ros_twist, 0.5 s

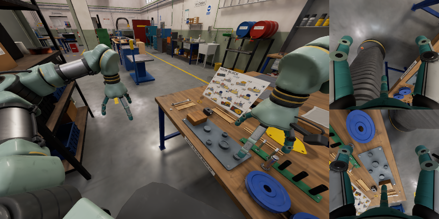R 432 -135 1087, 0 0 -100, 0 100 0, 142, tips 0 -82 147, 71 41 147, -71 41 147. L 416 411 1054, 0 0 -100, 98 17 0, 142, tips 0 82 147, 71 -41 147, -71 -41 147. Base. Head 24 36. Camera 106 37 1381, 73 33 -60, 41 -91 0

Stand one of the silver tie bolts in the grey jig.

right_twist: {linear: {x: 0.000, y: 0.000, z: 0.000}, angular: {x: 0.00, y: 0.00, z: 0.00}}
right_gripper: {position: 0.142}
right_thumb: {thumb_x: 0.000, thumb_y: 0.000, thumb_z: 0.000}
right_index: {index_x: 0.000, index_y: 0.000, index_z: 0.000}
right_middle: {middle_x: 0.000, middle_y: 0.000, middle_z: 0.000}
left_twist: {linear: {x: 0.000, y: 0.000, z: 0.000}, angular: {x: 0.00, y: 0.00, z: 0.00}}
left_gripper: {position: 0.142}
left_thumb: {thumb_x: 0.000, thumb_y: 0.000, thumb_z: 0.000}
left_index: {index_x: 0.000, index_y: 0.000, index_z: 0.000}
left_middle: {middle_x: 0.000, middle_y: 0.000, middle_z: 0.000}
cmd_vel: {linear: {x: 0.042, y: -0.079}, angular: {z: 0.558}}
head: {pan: 0.00, tilt: 0.00}
